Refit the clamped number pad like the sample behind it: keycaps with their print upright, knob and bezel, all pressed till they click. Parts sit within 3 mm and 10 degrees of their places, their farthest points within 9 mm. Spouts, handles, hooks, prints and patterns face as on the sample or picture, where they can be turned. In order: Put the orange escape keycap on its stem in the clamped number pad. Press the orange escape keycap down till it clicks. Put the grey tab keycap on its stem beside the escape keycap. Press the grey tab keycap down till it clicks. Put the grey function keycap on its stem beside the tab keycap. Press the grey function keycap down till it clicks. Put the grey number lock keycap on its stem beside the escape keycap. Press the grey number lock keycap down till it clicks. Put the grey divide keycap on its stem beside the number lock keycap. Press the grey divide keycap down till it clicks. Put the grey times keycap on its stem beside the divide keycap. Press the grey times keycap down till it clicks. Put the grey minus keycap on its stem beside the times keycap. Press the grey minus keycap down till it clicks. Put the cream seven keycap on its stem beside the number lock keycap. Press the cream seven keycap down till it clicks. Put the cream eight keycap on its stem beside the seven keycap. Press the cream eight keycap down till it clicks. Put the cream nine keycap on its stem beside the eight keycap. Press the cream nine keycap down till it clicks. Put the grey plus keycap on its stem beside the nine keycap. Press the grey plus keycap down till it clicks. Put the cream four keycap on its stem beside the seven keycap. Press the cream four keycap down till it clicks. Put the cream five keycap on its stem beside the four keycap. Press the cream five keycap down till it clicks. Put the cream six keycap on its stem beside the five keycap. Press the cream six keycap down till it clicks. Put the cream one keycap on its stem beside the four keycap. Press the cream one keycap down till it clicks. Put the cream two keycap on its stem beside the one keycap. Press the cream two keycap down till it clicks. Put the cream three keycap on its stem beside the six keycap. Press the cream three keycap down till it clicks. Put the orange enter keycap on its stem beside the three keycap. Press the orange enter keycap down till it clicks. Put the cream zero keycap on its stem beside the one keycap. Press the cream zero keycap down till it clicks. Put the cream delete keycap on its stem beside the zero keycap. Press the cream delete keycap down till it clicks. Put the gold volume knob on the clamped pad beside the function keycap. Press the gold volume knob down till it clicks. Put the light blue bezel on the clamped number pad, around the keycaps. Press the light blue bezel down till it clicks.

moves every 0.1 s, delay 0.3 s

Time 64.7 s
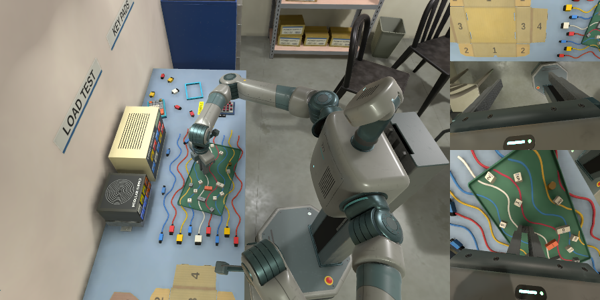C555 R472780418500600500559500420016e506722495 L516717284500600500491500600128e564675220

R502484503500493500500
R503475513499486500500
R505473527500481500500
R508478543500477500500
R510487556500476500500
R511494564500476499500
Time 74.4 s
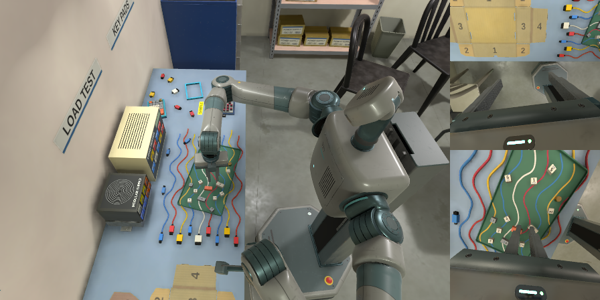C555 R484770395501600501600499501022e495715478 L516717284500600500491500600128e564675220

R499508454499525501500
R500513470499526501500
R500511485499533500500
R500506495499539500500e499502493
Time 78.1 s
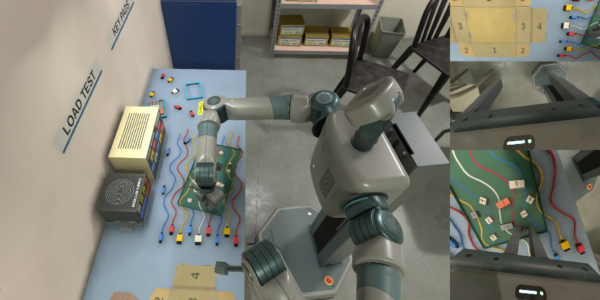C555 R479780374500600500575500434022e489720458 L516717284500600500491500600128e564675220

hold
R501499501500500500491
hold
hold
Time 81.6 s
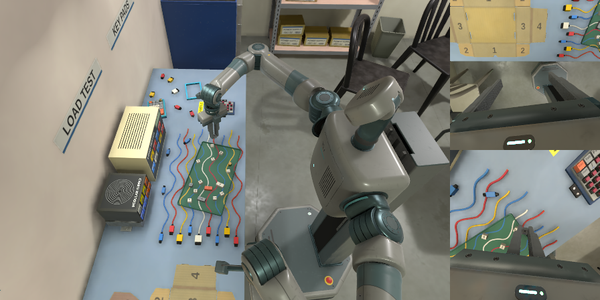C555 R484770464500600499581500559016e539706529 L516717285500600500491500600128e564675220

R505499560500477501500
R504499559501476501500
R504499559501476500500
R505499559501476500500
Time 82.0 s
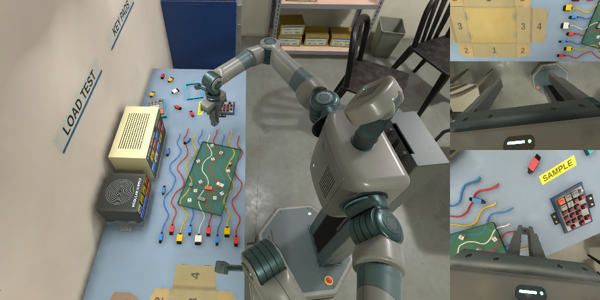C555 R485770484501600499562500578016e552704536 L516717285500600500491500600128e564675220

R505499557501477500500
R505499552501477500500
R504501542501477501500
R503502531501478501500
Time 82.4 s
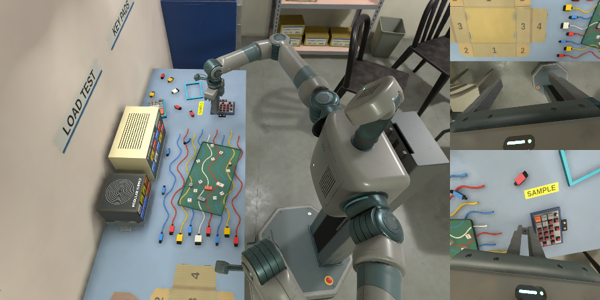C555 R486770507500600499536501593016e565701540 L516717285500600500491500600128e564675220

R501502518501484501500
hold
hold
R501499499500499500500
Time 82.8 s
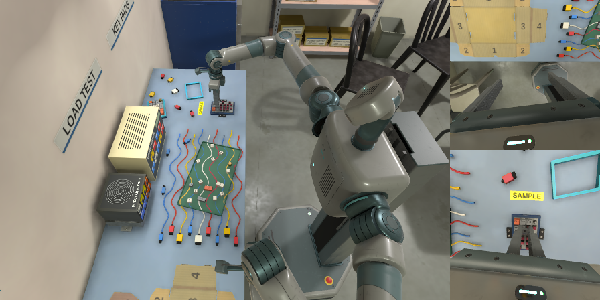C555 R486771520500600499510501599016e569700541 L516717285500600500491500600128e564675220

hold
hold
hold
hold
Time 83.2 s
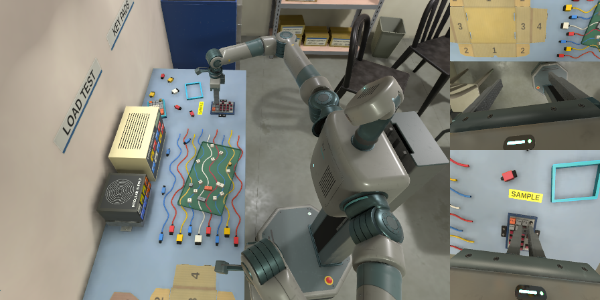C555 R486771522500600500505500600016e569700541 L516717285500600500491500600128e564675220

hold
R501499498
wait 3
R501498499
hold
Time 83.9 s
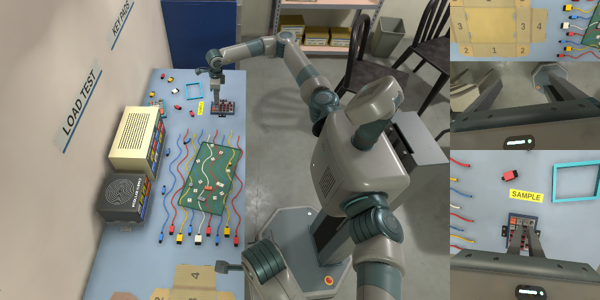C555 R486772521500600500505500600016e569700541 L516717285500600500491500600128e564675220

hold
R501503499
R502507500
R502510500
R501509500500500500510
R501505500500500500504
R501502499
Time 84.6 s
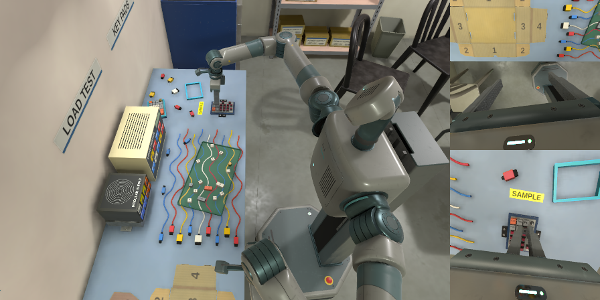C555 R486773521500600500505500600016e569700541 L516717285500600500491500600128e564675220

hold
hold
hold
hold
R503497499
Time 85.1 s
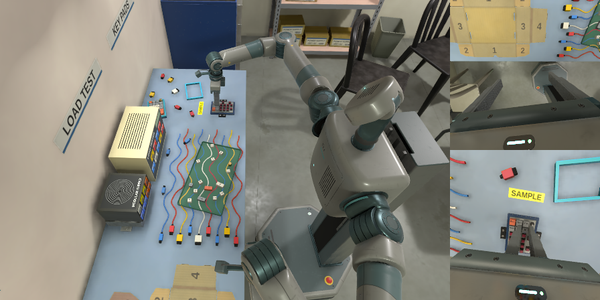C555 R486775521500600500505500600020e569700541 L516717285500600500491500600128e564675220

R504495499500500500480
hold
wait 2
R501499500
R501506500
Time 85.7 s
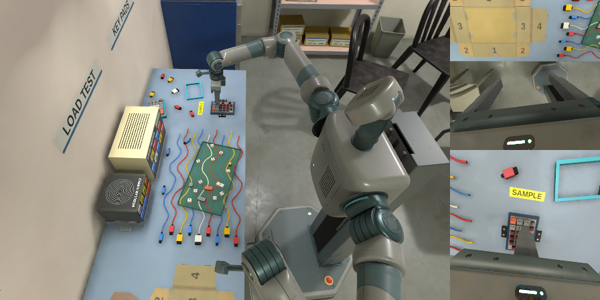C555 R487774521500600500505500600000e570700541 L516717285500600500491500600128e564675220

R501513499
R501520499
R501525499
R501526500
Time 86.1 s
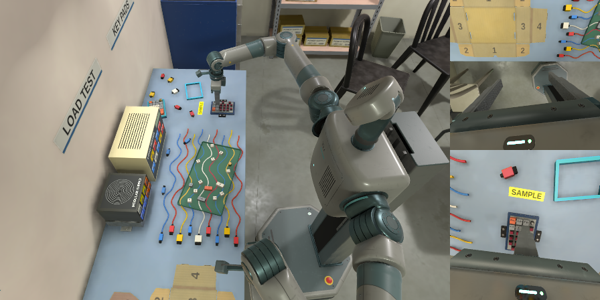C555 R487775521500600500505500600000e570700541 L516717285500600500491500600128e564675220

hold
R502526500
hold
hold
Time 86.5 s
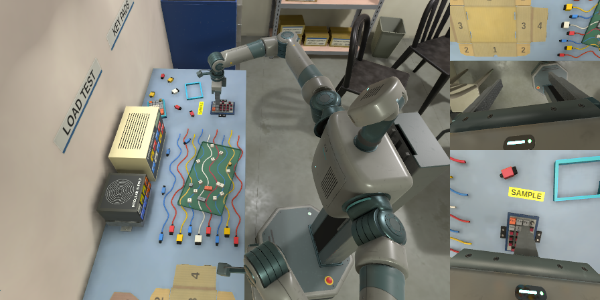C555 R487775521498600501506499600000e570700541 L517717284500600500491500600128e564675220

hold
R501511500
R501498498
R499488493499500498500
R497481483499501499526
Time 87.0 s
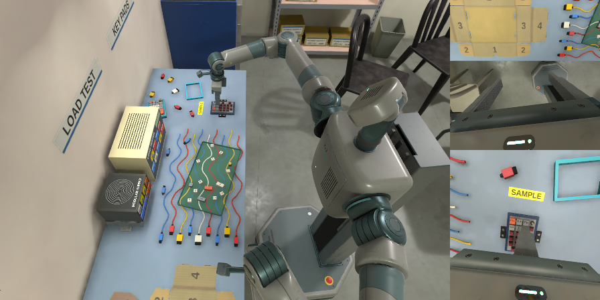C555 R487775521498600501506499600000e570700541 L517717284500600500491500600128e564675220

R493480464500502500500
R490486446e472502494
R486493434500502501500e462503490
R484498431500503500500e458506487
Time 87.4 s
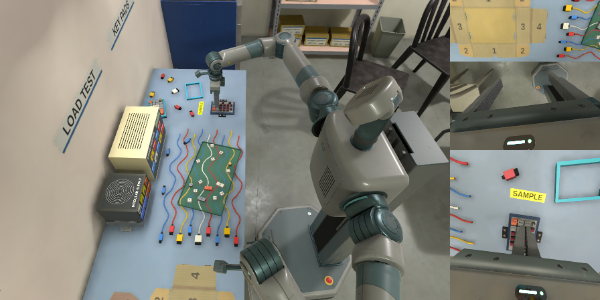C555 R486772518501600500506500600026e567701541 L516717285500600500491501600128e564675220

R483499431500503500500e454509484
R484500431500503500500e450510480
R484499431e450508478
R484499430499503500500
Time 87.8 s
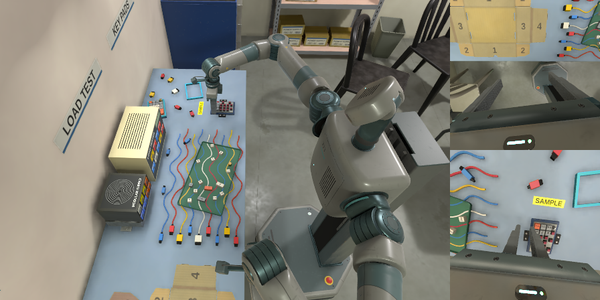C555 R481770497500600500509500600026e554703537 L516717285500600500491500600128e564675220

R484499430
R483499430499503500500
R483499430
R484499431500503500500
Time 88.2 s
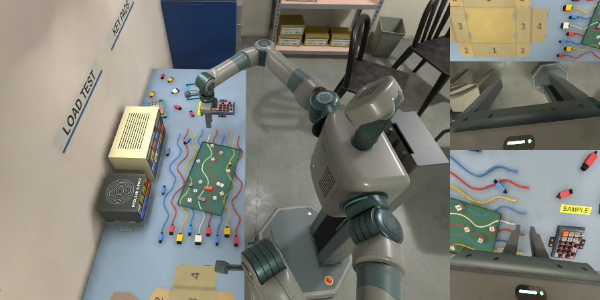C555 R477770477500600501512499599026e542705531 L516717285500600500491500600128e564675220

R484499431500503500500
R484500431500503500500
R484500431499503501500
R484500431e456504448
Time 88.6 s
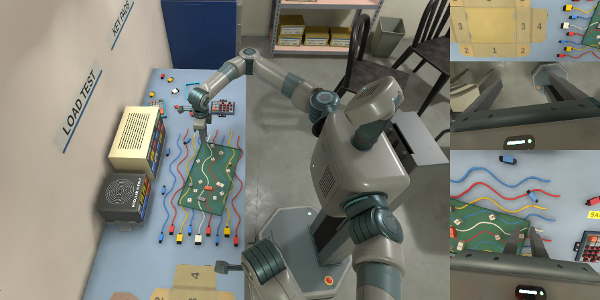C555 R470770451501600500515500599026e520708515 L516717285500600500491500600128e564675220

R484499431499503501500e458502445
R484499431e460501442
R484500434500503500500
R486503440
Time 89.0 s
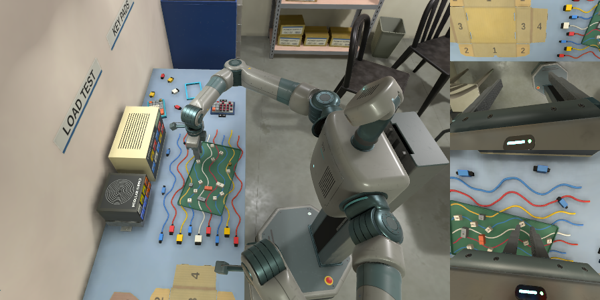C555 R465770430500600500518500598026e509710503 L516717284500600500491500600128e564675220

R490509454500503500500
R494513470499503501500
R497511485
hold
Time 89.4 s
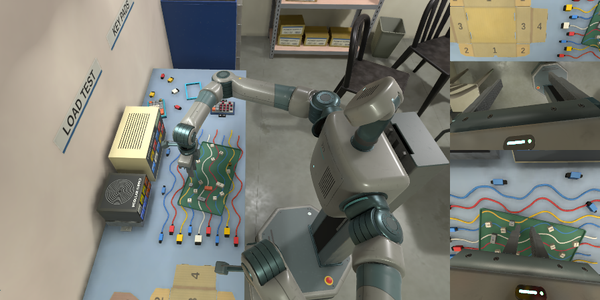C555 R460770407501600501521499598026e497710484 L516717284500600500491500600128e564675220

hold
hold
hold
hold
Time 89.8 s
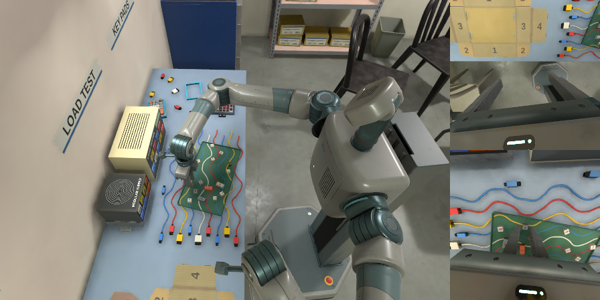C555 R458774399500600500524500597026e494713477 L516717284500600500491500600128e564675220

R501500501
R501500502
hold
R501499502
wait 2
R501499501
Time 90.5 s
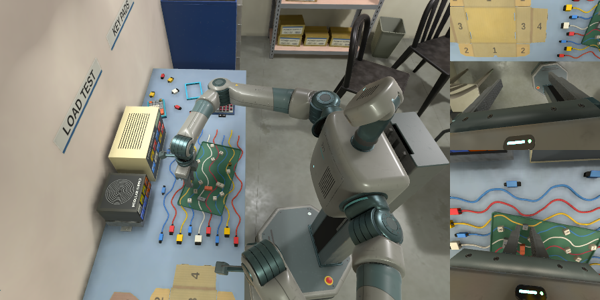C555 R458774400500600500524500597026e494713477 L516717284500600500491500600128e564675220

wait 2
R501506501500499500500
R501513501
R501516501
R500514501
R501509501
